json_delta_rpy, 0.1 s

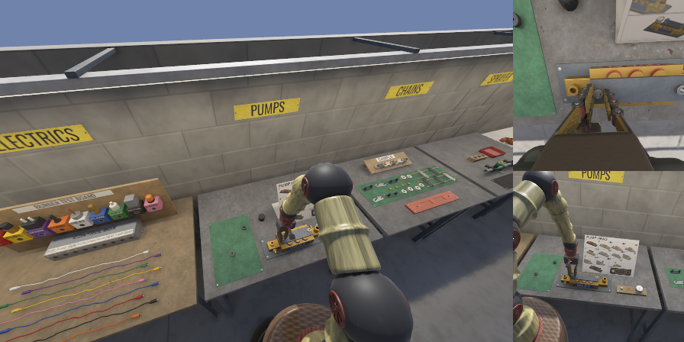R 521 75 97, 0 0 -100, 35 -94 0, 20. Base. Camera 62 198 1058, 72 5 -69, 7 -100 0

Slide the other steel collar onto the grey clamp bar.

{"arm": {"grip": 0.26}}
